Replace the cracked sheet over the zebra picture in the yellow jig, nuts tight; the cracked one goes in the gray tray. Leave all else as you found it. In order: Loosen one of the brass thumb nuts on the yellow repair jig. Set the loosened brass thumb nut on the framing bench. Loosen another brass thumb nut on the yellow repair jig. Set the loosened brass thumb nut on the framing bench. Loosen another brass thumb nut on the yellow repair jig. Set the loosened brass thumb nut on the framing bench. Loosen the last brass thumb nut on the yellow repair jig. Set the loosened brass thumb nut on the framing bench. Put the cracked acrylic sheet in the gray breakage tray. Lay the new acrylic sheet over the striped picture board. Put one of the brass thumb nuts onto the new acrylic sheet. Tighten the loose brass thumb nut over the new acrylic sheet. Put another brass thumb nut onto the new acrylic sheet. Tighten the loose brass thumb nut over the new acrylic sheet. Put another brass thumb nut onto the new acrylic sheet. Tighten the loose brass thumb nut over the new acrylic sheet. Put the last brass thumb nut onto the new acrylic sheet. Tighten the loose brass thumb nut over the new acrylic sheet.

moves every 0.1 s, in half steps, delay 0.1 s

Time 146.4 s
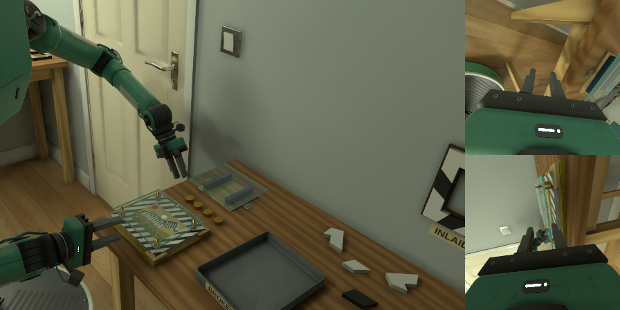C530 R445667442570514570490599490038e380609329 L473692539540587470569450448030e389624622

hold
R503508506504500496475
R508518512510500490500
R511520514513500488500
R512518516510500488500
R514512517506500492500
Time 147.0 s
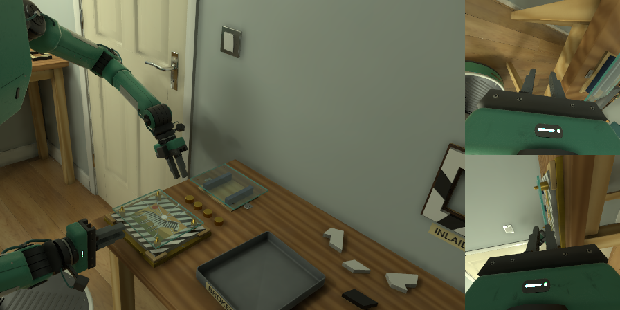C530 R447670444571505570496600496013e383614332 L473692539540587470569450448030e389624622

R516504520504500496500
R519500520
R522500520
R521500522
R516498520e524506516
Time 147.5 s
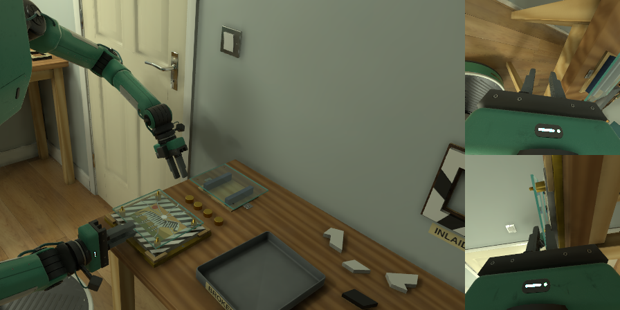C530 R452672449571500571500600500013e388620337 L473692539540587470569450448030e389624622

R510498513
hold
hold
hold
hold
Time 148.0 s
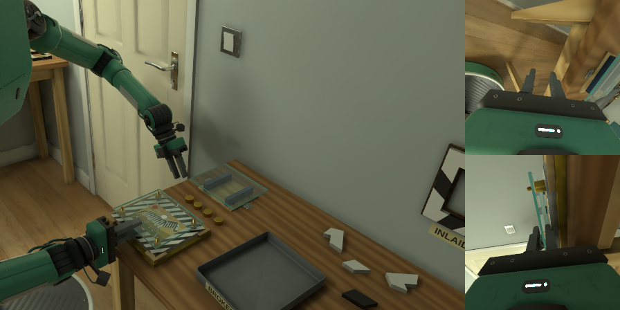C530 R455672452571500571500600500013e391621339 L473692539540587470569450448030e389624622

R500498500500500500487
hold
hold
R497498500
hold
R497490500
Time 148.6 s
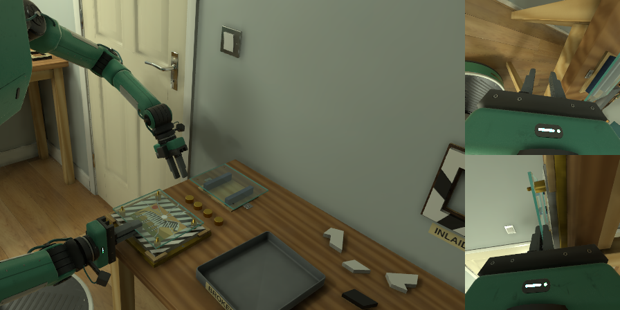C530 R455672452571500571500600500003e391621339 L473692539540587470569450448030e389624622

R497480500
R499476499
R500476497500502500500
R506468492499510501500
R513458485496518504500
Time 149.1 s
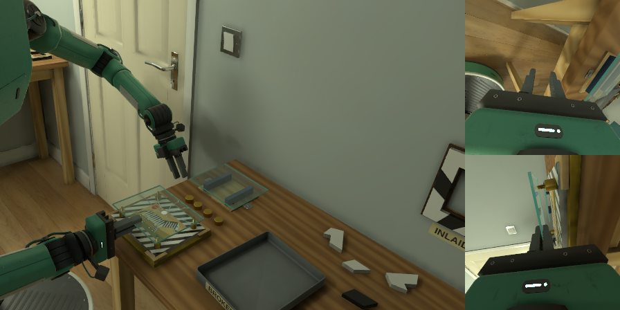C530 R455667452572502569499600499003e390619338 L473692539540587470569450448030e389624622

R522448476494528508500
R533442468493538513500e510476493
R553450460494546517500e531478506
R575464454495552518500e545490521
R590474450497558520500e557498534
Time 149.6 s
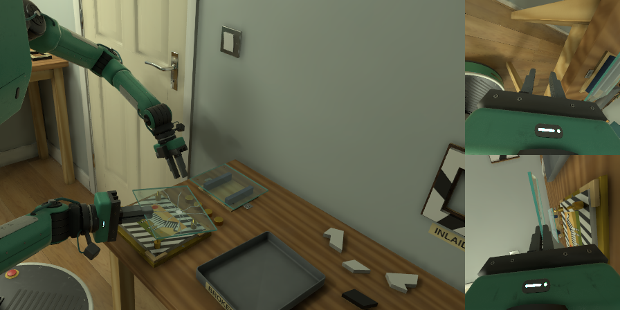C530 R466654443590515541485599495003e391614336 L473692539540587470569450448030e389624622

R596478447498562521500e568500546
R597480449500562520500
R597480451500562520500
R594484460501560518500
R593492470504558516500e576508585
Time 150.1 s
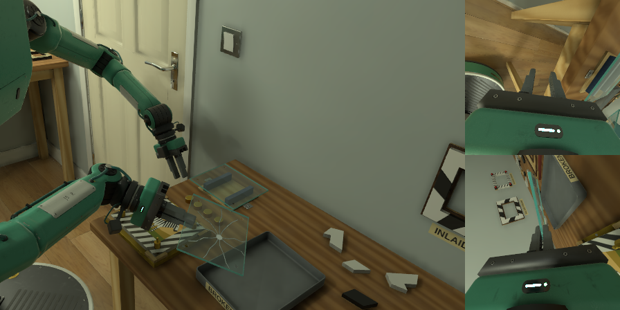C530 R492649429593535486466594507003e409614348 L473692539540587470569450448030e389624622

R591498480505556514500e574508595
R591500488508556514500e570508605
R589504495510554513500
R585504496510552510500
R569506497507542507500
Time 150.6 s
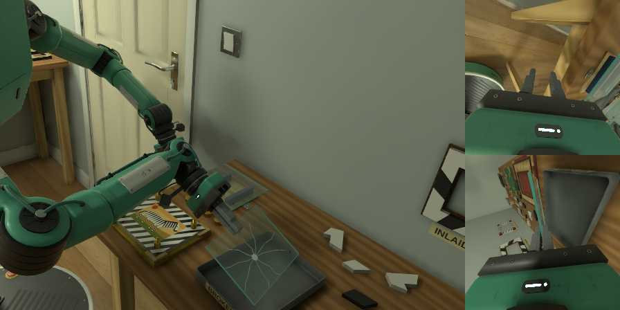C530 R518650426567550446461587532003e428616374 L473692539540587470569450448030e389624622

R548504498506530506500
R526506498503518503500
R507508496
R500504497
hold
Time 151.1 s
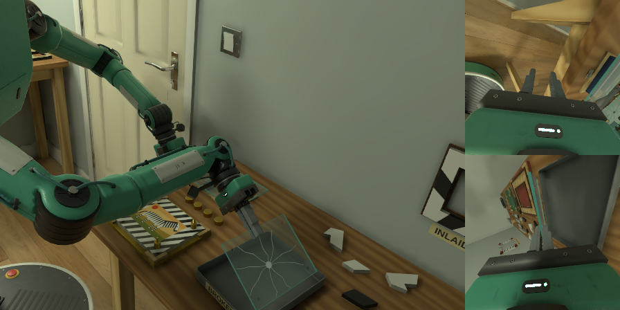C530 R527653426553555435465584542003e435616392 L473692539540587470569450448030e389624622

R499498499
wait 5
R497498497
hold
R497496497
hold
hold
R497516494
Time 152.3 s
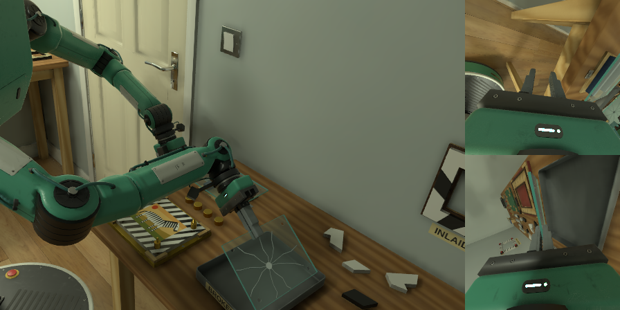C530 R527653425553555435465584542003e435616392 L473692539540587470569450448030e389624622

R497534491
R497538491
R497530494
R497524497
R496518498
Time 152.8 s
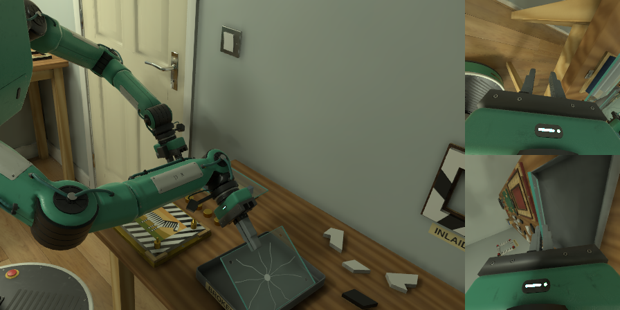C530 R527661424554555436465584542003e433619392 L473692539540587470569450448030e389624622

R497508497
hold
R499498499
hold
R497498500501498499540 L499498499500500500484
R497498500501498499540
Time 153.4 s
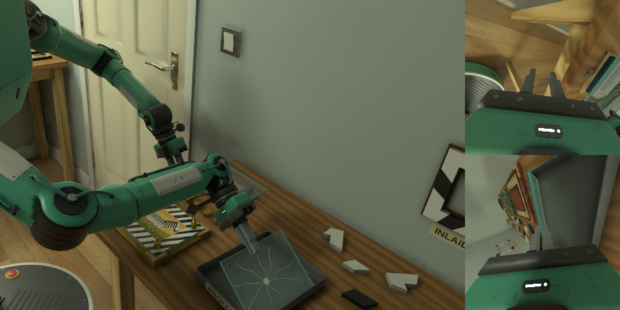C530 R527663424554554435465584541003e433620393 L473692539540587470569450448030e389624622

R497498497500500500539
hold
R499498499
hold
R499498499503500500500
R499504496508500506500e504494499
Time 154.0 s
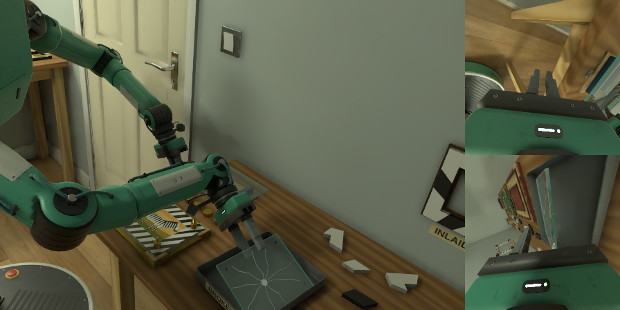C530 R527663424554554436465584542050e433620393 L473692539540587470570450448014e389624622

R502510493512500510500
R503510492517500512500
R500514494518500513500
R497518500517500515500
R493522504517500515500
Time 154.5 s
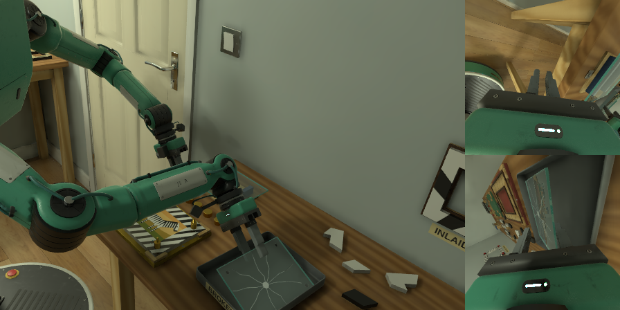C530 R528667423547568444457573552050e433620391 L473692539540587470569450448014e389624622

R493524507518500513500
R491526505518500513500
R490524507517500515500
R490520510515500513500
R490510510511500509500
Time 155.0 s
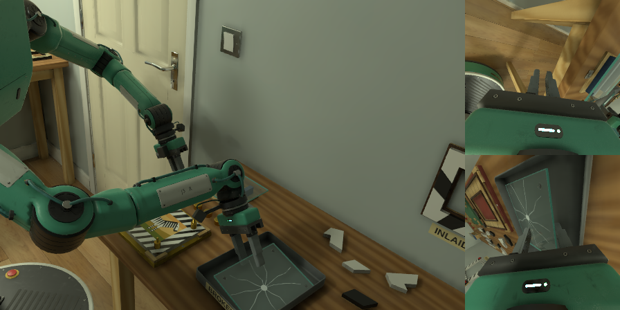C530 R526674425537582455448558563050e432622392 L473692539540587470569450448014e389624622

R490498507507500504500 L499496499499500499500
R490486507 L506484494493502490500
R490478507 L514470492485504481500
R484466512 L517462492478506474500
R478456518 L519458491475506471500
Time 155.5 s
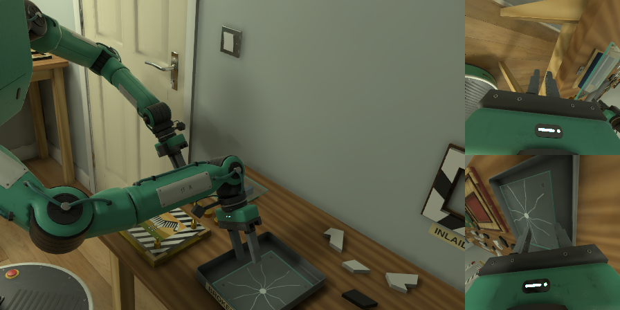C530 R524672428534585459446553565050e432622392 L475688538547580463563440451014e387623623

R468452522 L520456489475506471500
R457450524 L520456489475506471500
R437444527500498500500e498492480 L520456489475506471500
R420438529 L519456491477506473500
R414440532500492503500 L517454492475508471500
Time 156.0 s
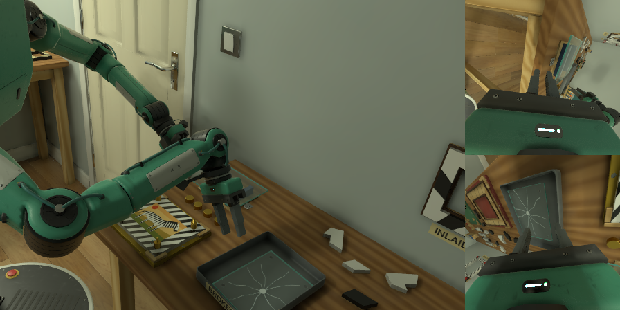C530 R512658435535585460446553565050e431620388 L481677536563553443541415466014e381621627

R414450535500482503500 L517454492474508472500
R413460542501464504500 L519454491474506472500
R410470547503448506500 L516456490477506473500
R411476549504440507500 L512466489481504477500
R418482545503442506500e487494466 L512478489486504483500
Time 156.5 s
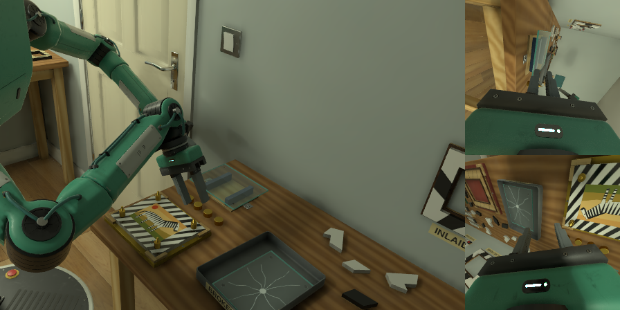C530 R488646447543586473426551545050e428621380 L487665534569522431515402485014e384616628

R437488535503454506500 L512494486
R457492524501468504500 L514502486497500497500
R477496514501482501500 L506504489
R491498503501494501500
hold
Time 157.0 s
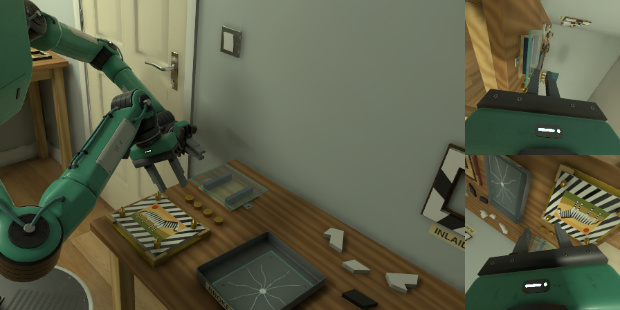C530 R476644454546588489414548520050e425620374 L490664531569514429510401490014e387619626

hold
hold
L500512494496500496500
L503526492492500491500
L503534489490502490500
L504532490492500491500
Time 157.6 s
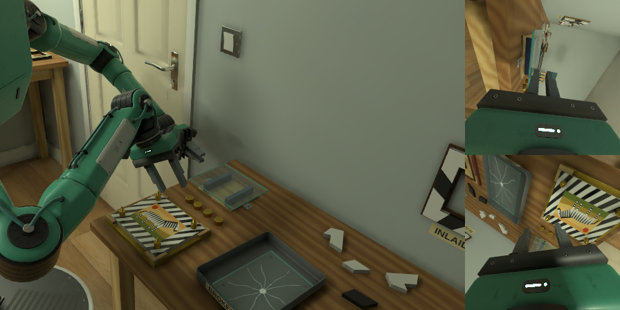C530 R476644454546588489414547520050e425620374 L490668531569510428507400493014e388622624

L506526489493500493500
L509520486493500493500
L512512483
L513504479499500499500
L518498478
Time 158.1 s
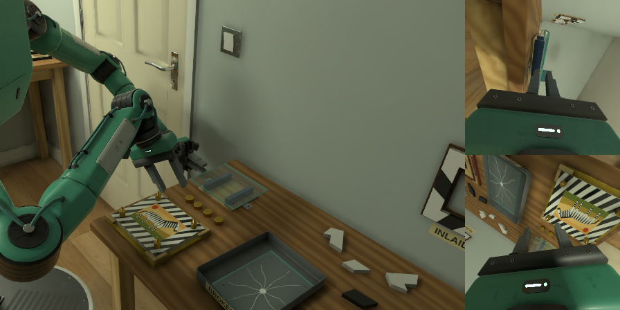C530 R476644454546588489414547520050e425620374 L493675528569500428500400500014e391629618

L518498478
L519498479
L516498479
L507496487
hold
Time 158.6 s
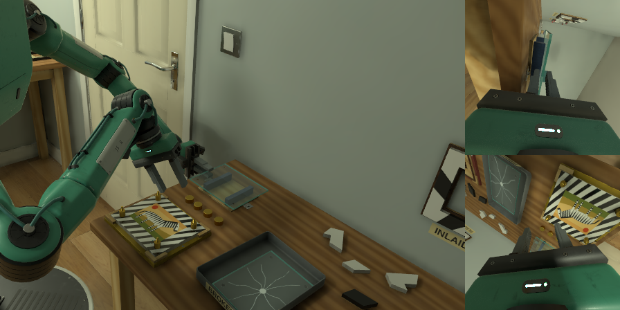C530 R476644454546588489414547520050e425620374 L498675522569500428500400500014e395632613

hold
hold
L499498499500500500486
hold
hold
